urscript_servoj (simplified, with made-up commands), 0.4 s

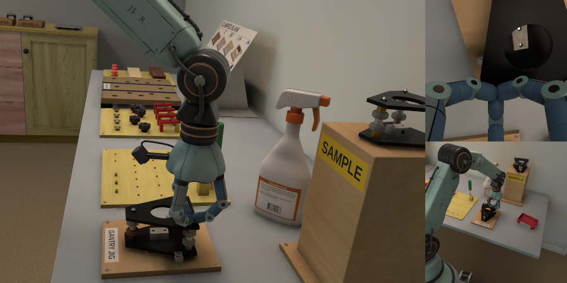R joints 28 27 92 7 51 -70, 452 -243 69, 0 0 -100, 78 62 0, 2, tips 0 -8 133, 8 4 133, -9 5 133. Torso joints 156. Base. Camera 204 -803 440, 41 84 -34, 91 -40 10
servoj([0.4817, 0.4692, 1.6060, 0.1144, 0.8971, -1.2156])
rq_move(252)
set_thumb([0.000, -0.008, 0.133])
set_index([0.008, 0.004, 0.133])
set_middle([-0.009, 0.005, 0.133])
set_torso([0.156])
set_base([0.000, 0.000, 0.0000])

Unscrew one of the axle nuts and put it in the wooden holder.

servoj([0.4793, 0.4718, 1.6030, 0.1125, 0.8960, -2.1739])
rq_move(221)
set_thumb([0.000, 0.012, 0.114])
set_index([-0.018, -0.010, 0.104])
set_middle([0.018, -0.009, 0.105])
set_base([0.000, 0.000, 0.0001])
